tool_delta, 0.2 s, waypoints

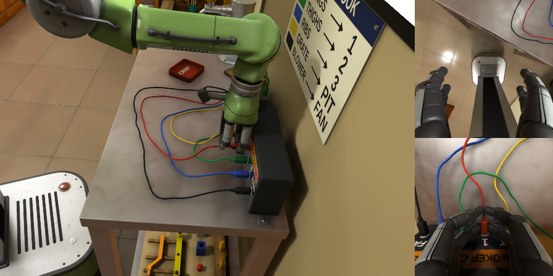R 105 487 515, -3 100 0, 1 0 100, 0, tips 18 -8 145, 18 7 145, -18 13 146, -18 -12 146. L -293 332 814, 0 100 0, 41 0 -91, 126, tips 18 74 147, 18 -74 147, -18 -74 147, -18 74 147. Base. Camera 539, 7 68 73, 99 -11 0

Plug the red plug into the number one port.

R500500501500500500524t500489502i500513502m500507501r500491501 L500500499500500500500 B500500500
